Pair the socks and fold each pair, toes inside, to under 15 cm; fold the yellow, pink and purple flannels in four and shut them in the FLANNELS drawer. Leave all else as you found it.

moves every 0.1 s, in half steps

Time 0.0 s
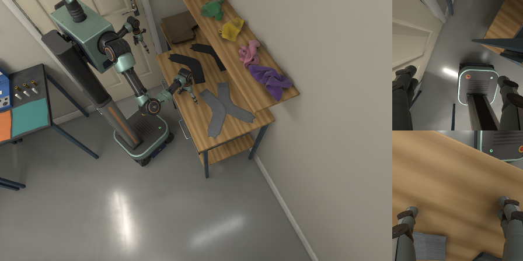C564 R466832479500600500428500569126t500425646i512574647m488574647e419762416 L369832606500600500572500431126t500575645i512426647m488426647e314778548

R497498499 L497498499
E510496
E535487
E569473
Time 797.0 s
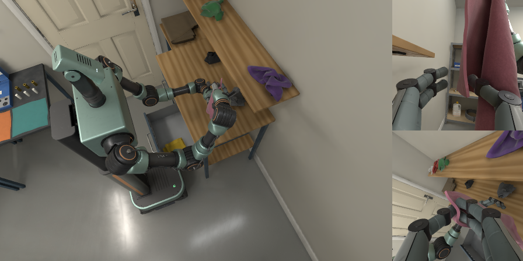C564 R514704402499544590564569467000t500492646i512505648m488504647e478747334 L518762417549466420414497448031t500524645i512477647m488476647e414768439

L499496497t500495500i500506500m500505500
L497496497
L497496497t500495500i500506500m500505500
L497498497t500495500i500506500m500505500
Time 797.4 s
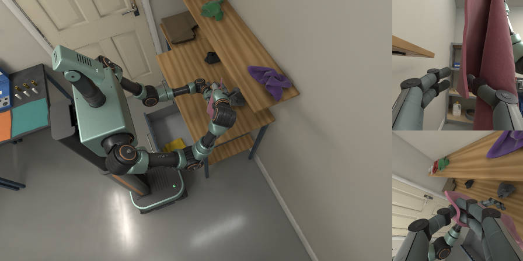C564 R514704402499544590564569467000t500492646i512505648m488504647e478747334 L518762417549466420414497448021t500520645i512482647m488481647e414768439

L497496497t500495500i500506500m500505500
L497496497t500495500i500506500m500505500
L498498495t500495500i500506500m500505500
L498498495t500495500i500506500m500505500
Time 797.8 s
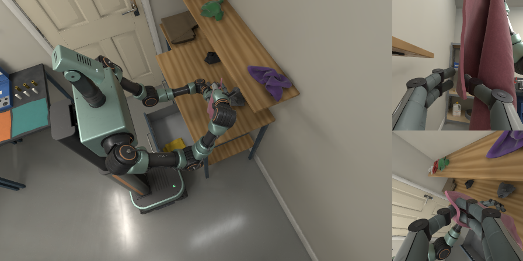C564 R514704402499544590564569467000t500492646i512505648m488504647e478747334 L518761416549466420414497448008t500513645i512489647m488487647e414768438

Lt500495500i500506499m500505500
L496496499t500495500i500506499m500506500
L496498499t500495500i500506500m500506500
Lt500495500m500506500
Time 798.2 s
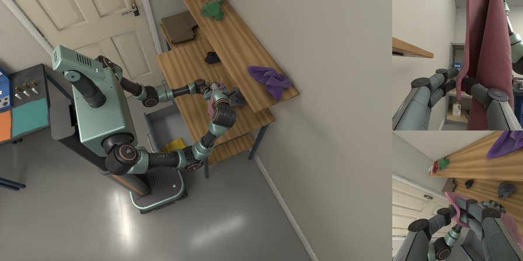C564 R514704402499544590564569467000t500492646i512505648m488504647e478747334 L518761416549466420414497448000t500510646i512493648m488492647e414768438

Lt500498499i500507499m500507499
Lt500496499i500505498m500503499
Lt500487495i500511495m500509496
Lt500479489i500517491m500515492
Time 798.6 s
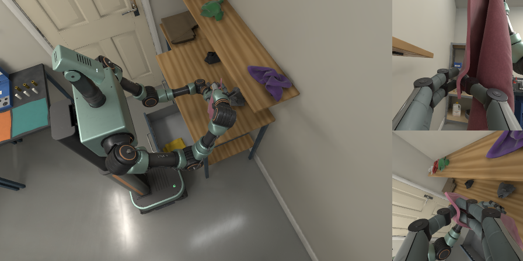C564 R514704402499544590564569467000t500492646i512505648m488504647e478747334 L518761416549466420414497448000t500510647i512494649m488494648e414768438

Lt500474485i500522488m500519489
Lm500519490
hold
hold
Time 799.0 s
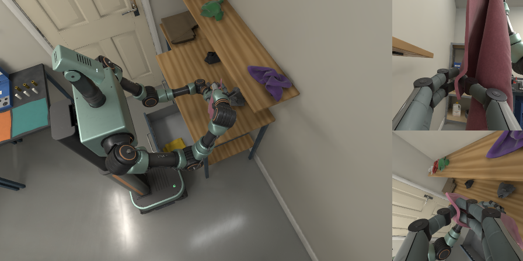C564 R514704402499544590564569467000t500492646i512505648m488504647e478747334 L518761416549466420414497448000t500508646i512495648m488495647e414768438

hold
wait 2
R505512491504496489500 L495496509511500504500
R514528484510492480500 L491494518522500510500
R518536481511492476500 L490492522527500512500
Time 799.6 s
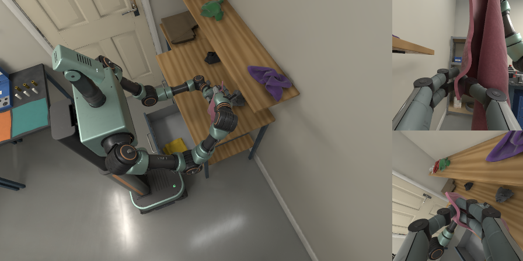C564 R516708400499540592571564472000t500492646i512505648m488504647e477750330 L517761418551476417414498448000t500508646i512495648m488495647e413769439

R518536481511492476500 L490492522528500510500
R520534482512490474500 L492492523528500510500
R521536482512490474500 L491492524528498510500
R520534482513490477500 L491492524528498510500
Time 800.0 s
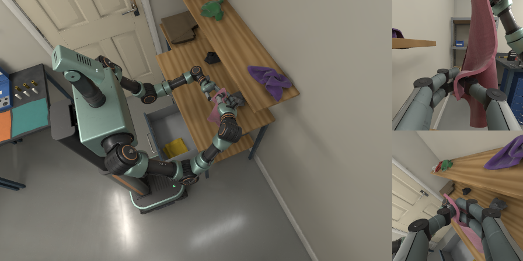C564 R521715397500532595584552483000t500492646i512505649m488504647e473755320 L516760423552498415415503448000t500508646i512495648m488495647e411769444

R518534481513490477500 L492494523527500512500
R520534482511492476500 L492492521526500512500
R519536484511492476500 L492492523526500510500
R514542490510492478500 L493492525526500510500
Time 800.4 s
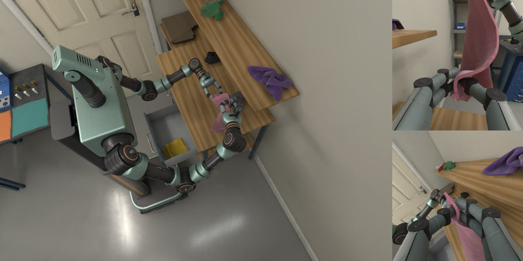C564 R525723393498524597592538492000t500492646i512505649m488504647e470759312 L515760428552519417415506448000t500508646i512495648m488495647e411768448

R510550495510492478500 L491490529524500509500
R506554500510492480500 L491490529523500508500
R506554500510492480500 L493490530523498508500
R508554501510492480500 L493488530524498511500
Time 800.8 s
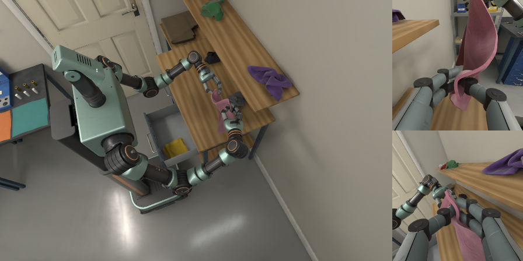C564 R527735393495518598597525500000t500492646i512505649m488504647e465762310 L514759434551536422415509449000t500508646i512495648m488495647e414765453

R509554499510492480500 L491490529524500511500
R509554499510492480500 L494490528523500508500
R509554499508492477500 L493490530523500508500
R508552501508492477500 L492488527523500508500
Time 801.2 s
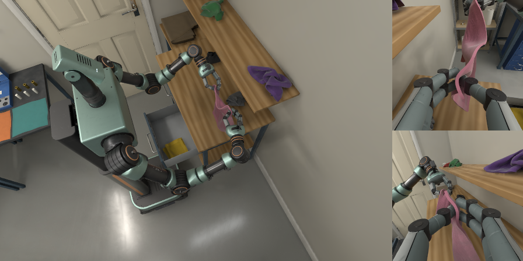C564 R530746393492512599599510507000t500492646i512505649m488504647e463764311 L512757441548552429414511450000t500508646i512495648m488496647e417762456

R506552500510492480500 L492488527524500509500
R506552500510492480500 L494490528524500511500
R507550498507492481500 L495490526520500510500
R504532500505496487500 L494494517513500505500
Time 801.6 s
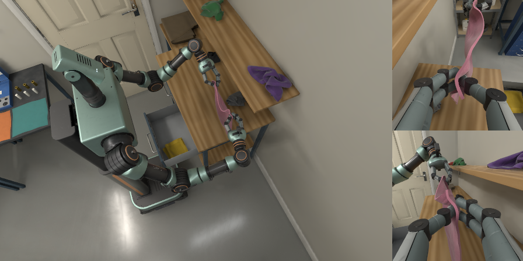C564 R531757393487507599599496513000t500492646i512505649m488504646e462764313 L512756447544565438413513452000t500508646i512495648m488496647e421758458

L495496507
hold
hold
hold
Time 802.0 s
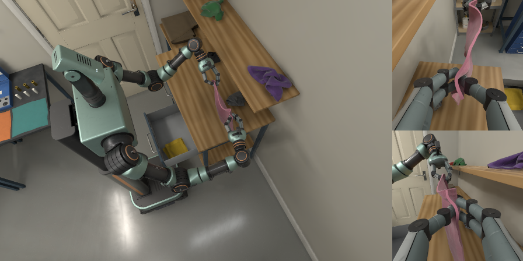C564 R531758393488507599599495513000t500492646i512505649m488504646e462764314 L511756447544566439413514452000t500508646i512495648m488496647e422758458

hold
hold
hold
hold
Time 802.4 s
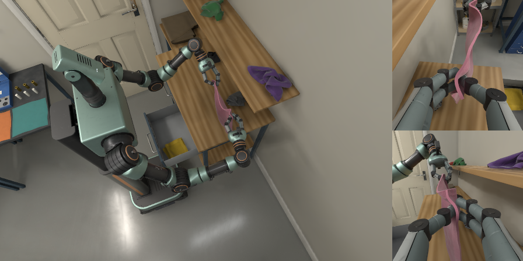C564 R532758393488507599599495513000t500492646i512505649m488504646e462764314 L511756447544566439413514452000t500508646i512495648m488496647e422758458

hold
hold
hold
hold
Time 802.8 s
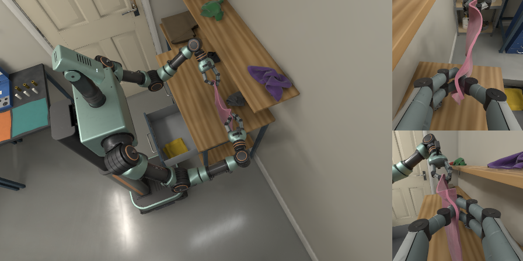C564 R532758393488507599599495513000t500492646i512505649m488504646e462764314 L511756447544566439413514452000t500508646i512495648m488496647e422758458

hold
hold
hold
hold
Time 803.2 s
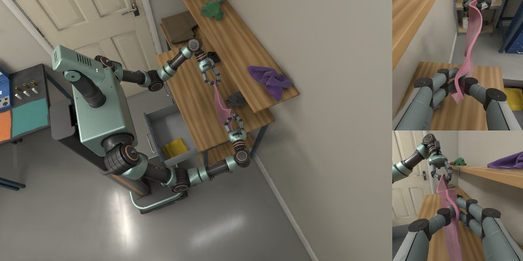C564 R532758393488507599599495513000t500492646i512505649m488504646e462764314 L511756447544566439413514452000t500508646i512495648m488496647e422758458

hold
hold
hold
hold
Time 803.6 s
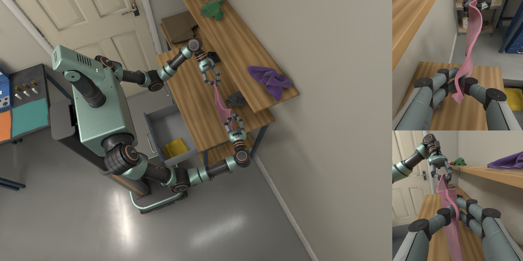C564 R532758393488507599599495513000t500492646i512505649m488504646e462764314 L511756447544566439413514452000t500508646i512495648m488496647e422758458

hold
hold
hold
hold
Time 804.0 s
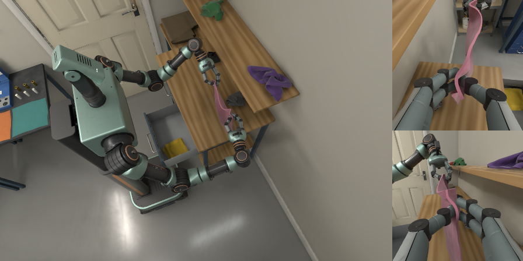C564 R532758393488507599599495513000t500492646i512505649m488504646e462764314 L511756447544566439413514452000t500508646i512495648m488496647e422758458

hold
hold
hold
hold
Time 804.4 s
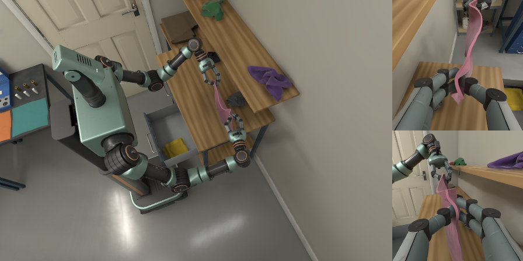C564 R532758393488507599599495513000t500492646i512505649m488504646e462764314 L511756447544566439413514452000t500508646i512495648m488496647e422758458

hold
hold
hold
hold
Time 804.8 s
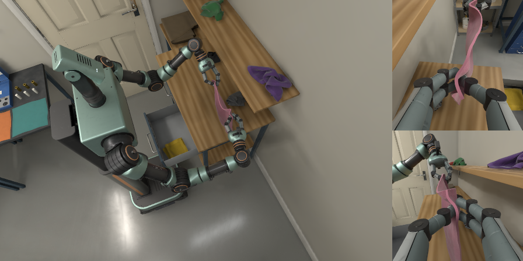C564 R532758393488507599599495513000t500492646i512505649m488504646e462764314 L511756447544566439413514452000t500508646i512495648m488496647e422758458

hold
hold
hold
hold
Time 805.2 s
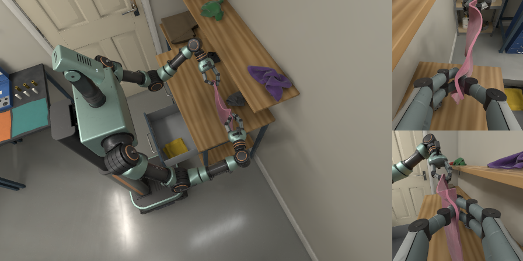C564 R532758393488507599599495513000t500492646i512505649m488504646e462764314 L511756447544566439413514452000t500508646i512495648m488496647e422758458

hold
hold
hold
hold
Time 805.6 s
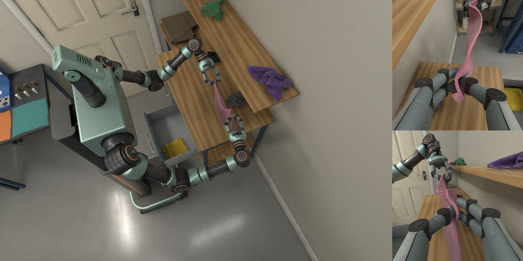C564 R532758393488507599599495513000t500492646i512505649m488504646e462764314 L511756447544566439413514452000t500508646i512495648m488496647e422758458

hold
hold
hold
hold
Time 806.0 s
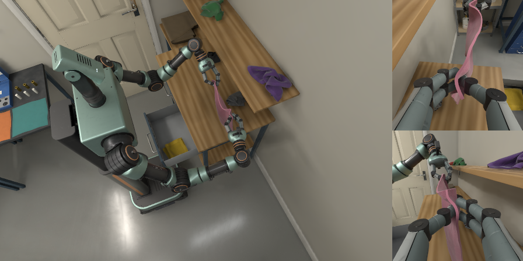C564 R532758393488507599599495513000t500492646i512505649m488504646e462764314 L511756447544566439413514452000t500508646i512495648m488496647e422758458

hold
hold
hold
hold
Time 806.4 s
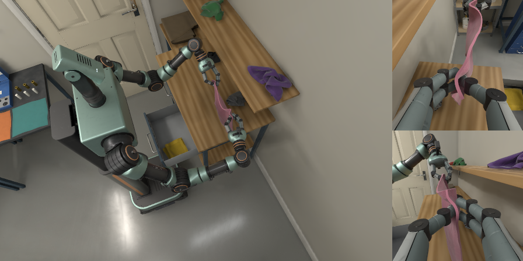C564 R532758393488507599599495513000t500492646i512505649m488504646e462764314 L511756447544566439413514452000t500508646i512495648m488496647e422758458

hold
hold
hold
hold
hold
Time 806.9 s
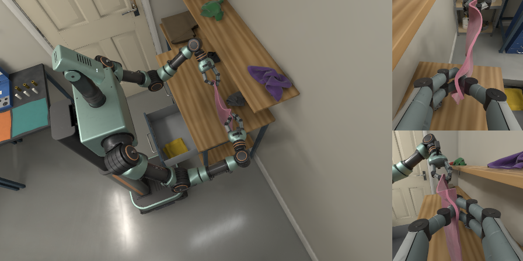C564 R532758393488507599599495513000t500492646i512505649m488504646e462764314 L511756447544566439413514452000t500508646i512495648m488496647e422758458

R503512497 L503514499
R509528493 L507532498
R512536492 L510540497
R511536493 L509536499
